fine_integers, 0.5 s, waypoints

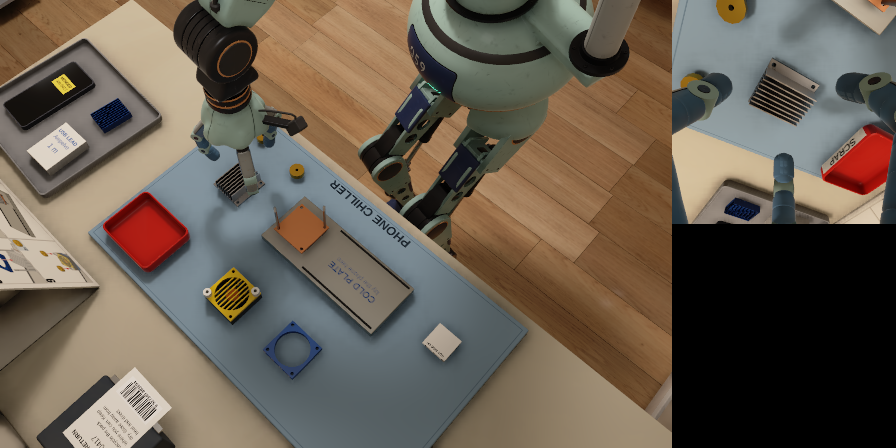R 463 77 93, 0 0 -100, 96 27 0, 82, tips 0 -49 146, 42 25 147, -42 24 146. Base. Camera 602 598 888, -23 -40 -89, -86 51 -1
46305,7685,9328,18934,25026,14,8158,0,-4872,14622,4211,2461,14666,-4244,2424,14629,0,0,0

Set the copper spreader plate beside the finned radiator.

43993,16313,13104,18841,25144,-48,8157,0,-4885,14623,4199,2463,14673,-4275,2460,14623,-49,-14,0
